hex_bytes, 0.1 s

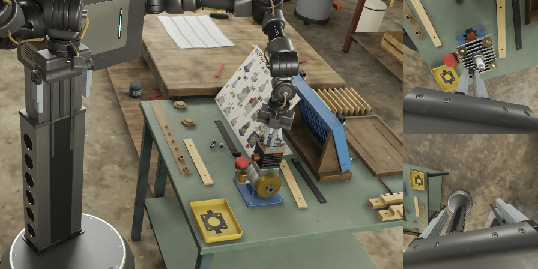R -209 696 1076, 0 100 0, -71 0 -70, 110. L 380 1039 1508, 0 100 0, 97 0 -25, 12. Base. Camera 2086, 9 57 82, 99 -15 0

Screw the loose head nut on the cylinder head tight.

8008008008008008000008008008007FF800A8EFFF800800800
